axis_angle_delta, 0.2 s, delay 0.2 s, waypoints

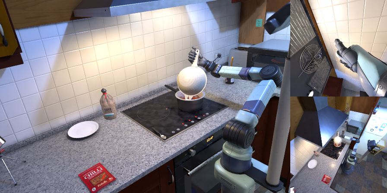R 554 -226 389, 11 68 73, 99 -10 -6, 0, tips 64 96 79, 22 46 66, 5 46 62, -12 43 57, -29 45 53. Camera -501 869 755, 76 -49 -41, -58 -81 -11

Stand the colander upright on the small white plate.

position: -0.5 1.4 0.9; rotation: -0.56 -0.74 -0.38 0.2; thumb: -0.1 0.0 0.1; index: 0.0 0.1 -0.2; middle: 0.0 0.1 -0.2; ring: 0.0 0.2 -0.1; little: 0.0 0.0 -0.1
